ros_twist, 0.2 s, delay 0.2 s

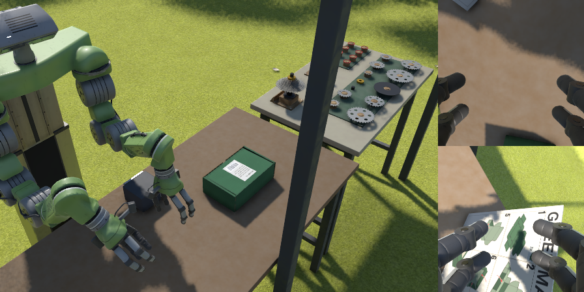R 680 -150 1080, 58 30 -75, 77 -50 40, 45, tips 19 -30 147, 18 30 147, -18 30 147, -18 -30 147. L 576 71 995, 17 0 -99, -99 -1 -17, 92, tips 19 54 147, 18 -54 146, -18 -54 147, -18 54 147. Base. Camera 1244 -563 2002, -48 61 -63, 78 62 1

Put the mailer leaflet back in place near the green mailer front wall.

right_twist: {linear: {x: -0.057, y: -0.210, z: 0.093}, angular: {x: 0.46, y: 0.64, z: -0.31}}
right_gripper: {position: 0.046}
right_thumb: {thumb_x: 0.000, thumb_y: -0.006, thumb_z: 0.000}
right_index: {index_x: 0.000, index_y: 0.000, index_z: 0.000}
right_middle: {middle_x: 0.000, middle_y: 0.005, middle_z: 0.000}
right_ring: {ring_x: 0.000, ring_y: -0.007, ring_z: 0.000}
left_twist: {linear: {x: 0.000, y: -0.002, z: 0.000}, angular: {x: 0.00, y: 0.00, z: 0.00}}
left_gripper: {position: 0.093}
left_thumb: {thumb_x: 0.000, thumb_y: 0.000, thumb_z: 0.000}
left_index: {index_x: 0.000, index_y: 0.000, index_z: 0.000}
left_middle: {middle_x: 0.000, middle_y: 0.000, middle_z: 0.000}
left_ring: {ring_x: 0.000, ring_y: 0.000, ring_z: 0.000}
cmd_vel: {linear: {x: 0.000, y: 0.000}, angular: {z: 0.00}}
